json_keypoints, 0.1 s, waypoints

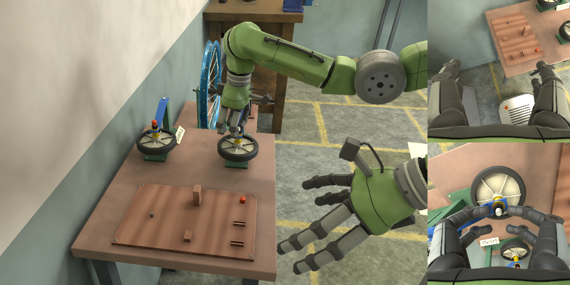R 501 -267 855, 8 -2 -100, 23 97 0, 26, tips 19 -21 131, 18 21 131, -18 20 130, -18 -20 130. L 341 133 957, 69 -17 -70, -28 -96 -5, 126, tips 18 74 147, 18 -74 147, -18 -74 147, -18 74 147. Base. Camera 420 490 1333, 14 -82 -56, -99 -17 -1
{"right": {"points": [490.7, -264.9, 974.1, 495.4, -289.0, 854.5, 505.8, -244.5, 854.7], "thumb": [18.8, -21.0, 130.5], "index": [18.4, 20.6, 130.7], "middle": [-18.4, 19.7, 130.1], "ring": [-18.4, -19.7, 130.4]}, "left": {"points": [258.1, 154.0, 1041.2, 320.3, 63.6, 953.4, 361.9, 203.4, 960.4], "thumb": [18.4, 74.0, 146.6], "index": [18.4, -74.1, 146.5], "middle": [-18.4, -74.1, 146.5], "ring": [-18.4, 74.1, 146.5]}, "base": [0.0, 0.0, 0.000]}

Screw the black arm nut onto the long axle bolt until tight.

{"right": {"points": [490.6, -258.4, 974.6, 508.0, -277.2, 855.2, 492.0, -234.2, 854.9], "thumb": [18.8, -21.9, 130.5], "index": [18.4, 21.6, 130.5], "middle": [-18.4, 18.8, 129.5], "ring": [-18.4, -20.3, 130.7]}, "left": {"points": [258.2, 154.6, 1041.0, 320.4, 64.2, 953.3, 362.0, 204.1, 960.3]}, "base": [0.1, 0.3, 0.000]}
